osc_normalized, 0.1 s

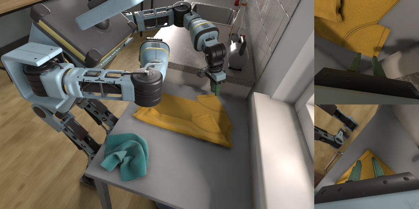R 323 110 851, -1 0 -100, 54 84 -1, 31. L 636 189 857, 26 1 -96, -54 83 -14, 33. Base. Camera 564 -642 1437, -19 72 -67, 94 32 8

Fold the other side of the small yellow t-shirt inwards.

[-0.005, 0.006, -0.011, 0.000, 0.000, 0.096, 0.44, 0.001, 0.013, -0.014, 0.031, -0.032, -0.089, 0.41, 0.000, 0.000, 0.000]
